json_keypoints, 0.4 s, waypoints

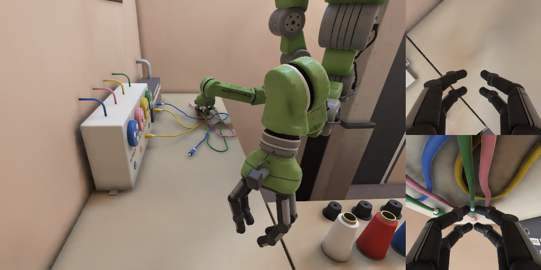R 406 -353 28, 6 -74 -67, 100 8 0, 6, tips 19 -12 145, 18 10 144, -18 8 144, -18 -9 144. L 381 543 137, 16 20 -97, 73 -68 -1, 24, tips 18 20 146, 18 -20 147, -18 -20 147, -18 20 146. Base. Camera 505 818 474, -8 -88 -47, -100 8 2
{"right": {"points": [398.5, -263.9, 108.3, 392.9, -354.1, 28.3, 419.1, -351.9, 28.4], "thumb": [18.5, -12.2, 144.7], "index": [18.4, 10.1, 144.2], "middle": [-18.4, 7.9, 143.7], "ring": [-18.4, -8.9, 143.6]}, "left": {"points": [361.2, 519.7, 253.1, 396.9, 528.4, 136.8, 364.7, 558.1, 137.4], "thumb": [18.4, 20.1, 146.4], "index": [18.4, -19.7, 146.7], "middle": [-18.4, -19.7, 146.7], "ring": [-18.4, 19.7, 146.5]}, "base": [0.0, 0.0, 0.000]}

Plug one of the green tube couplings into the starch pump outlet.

{"right": {"points": [398.4, -263.8, 108.1, 387.0, -354.5, 28.0, 425.4, -351.3, 28.2], "thumb": [18.5, -16.7, 146.7], "index": [18.4, 16.5, 147.3], "middle": [-18.4, 16.7, 147.0], "ring": [-18.4, -16.6, 146.9]}, "left": {"points": [361.1, 519.8, 253.2, 396.9, 528.4, 136.8, 364.5, 558.3, 137.4], "thumb": [18.4, 20.1, 146.8], "index": [18.4, -20.0, 146.8], "middle": [-18.4, -20.0, 146.8], "ring": [-18.4, 20.3, 146.7]}, "base": [0.0, -0.1, 0.000]}
